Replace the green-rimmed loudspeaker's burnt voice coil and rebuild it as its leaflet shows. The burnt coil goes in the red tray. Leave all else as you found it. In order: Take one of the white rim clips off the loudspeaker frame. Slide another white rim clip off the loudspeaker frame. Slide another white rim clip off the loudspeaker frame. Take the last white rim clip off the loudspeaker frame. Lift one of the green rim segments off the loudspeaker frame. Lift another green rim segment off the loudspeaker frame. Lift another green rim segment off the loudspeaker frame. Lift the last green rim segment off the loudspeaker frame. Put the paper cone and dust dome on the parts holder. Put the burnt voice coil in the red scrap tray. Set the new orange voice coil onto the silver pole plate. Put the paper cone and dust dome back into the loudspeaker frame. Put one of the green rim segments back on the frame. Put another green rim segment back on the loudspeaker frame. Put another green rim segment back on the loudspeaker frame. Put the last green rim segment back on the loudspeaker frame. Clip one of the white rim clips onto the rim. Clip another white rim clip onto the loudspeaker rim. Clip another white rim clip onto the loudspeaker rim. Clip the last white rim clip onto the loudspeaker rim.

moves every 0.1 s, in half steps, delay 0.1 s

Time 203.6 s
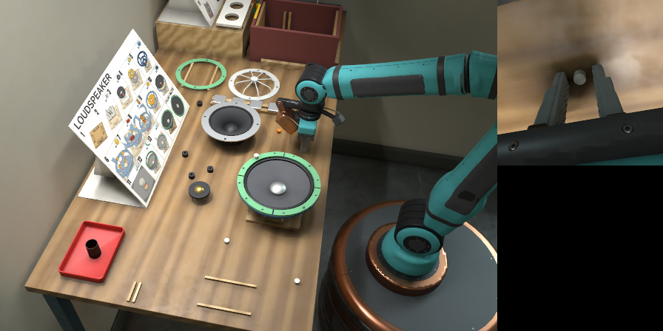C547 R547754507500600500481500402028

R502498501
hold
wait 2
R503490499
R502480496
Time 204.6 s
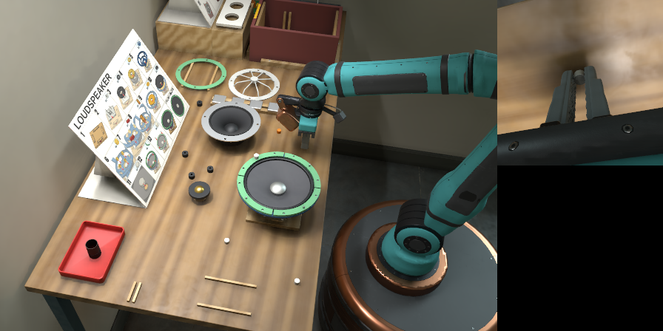C547 R547748504500600500481500402012

R496418413
R496418409
R495422406
R495428401
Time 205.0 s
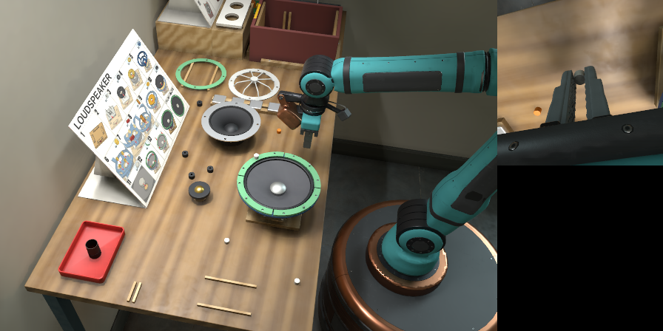C547 R546734491500600501481501402012

R495444394
R495458392
R497482409
R498500433
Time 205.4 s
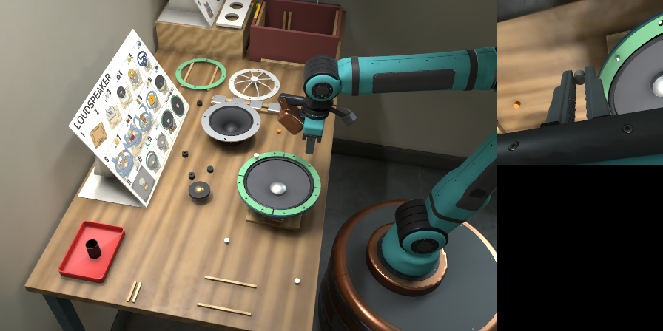C547 R545725473500600501481501402012

R498508462
hold
hold
hold
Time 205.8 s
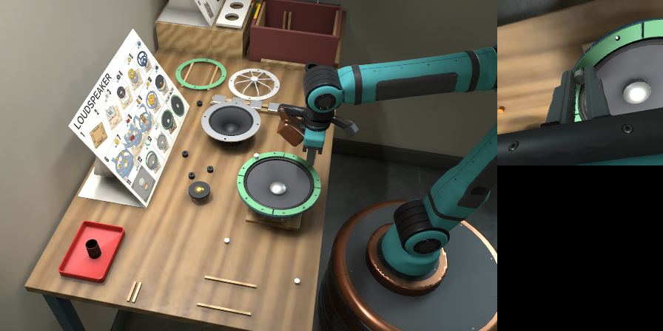C547 R544726467500600500481500402012

R503498499
hold
R503502499
R503512499
R502518501
R502518501
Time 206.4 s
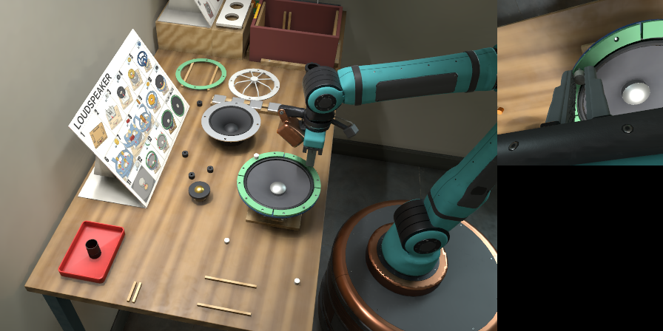C547 R545727467500600500481500402012

R502516501
R503514499
R503512499
R501512498
